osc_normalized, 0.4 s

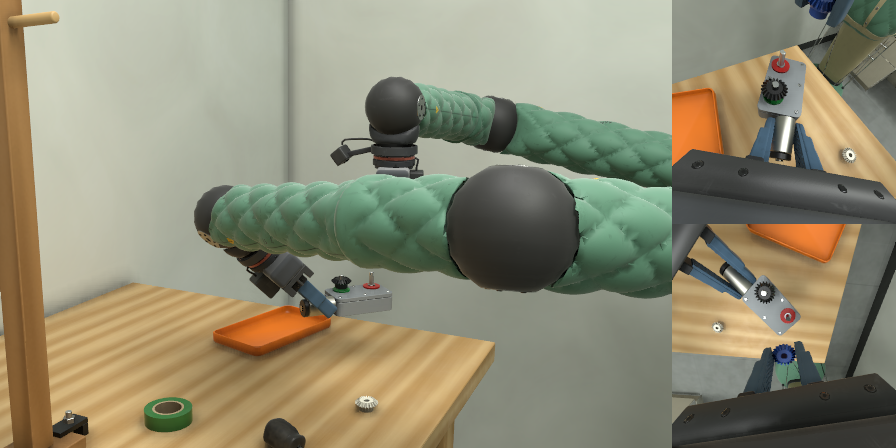R 710 110 188, -1 1 -100, 15 -99 -1, 30. L 802 176 101, -56 -44 -70, -62 78 0, 26. Camera 494 1253 478, 25 -94 -22, -97 -26 1

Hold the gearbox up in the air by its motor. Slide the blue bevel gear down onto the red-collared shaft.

[0.154, -0.042, -0.128, -0.001, -0.001, -0.095, 1.00, 0.014, -0.009, 0.013, 0.007, -0.003, -0.040, 1.00]
